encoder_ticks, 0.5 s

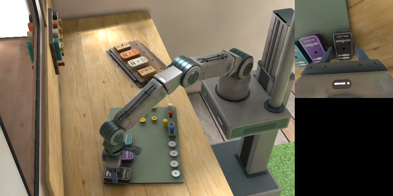R joints -29 63 -3 49 3 69 47, 687 318 40, 0 -1 -100, 35 94 -1, 72. Torso joints 488. Base. Camera 767 1180 1174, -17 -73 -66, -97 24 -1
1722,2759,2010,2602,2078,2829,2579,72,488,0,0,2048

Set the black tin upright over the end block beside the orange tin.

1722,2769,2011,2613,2078,2806,2579,72,488,0,0,2048
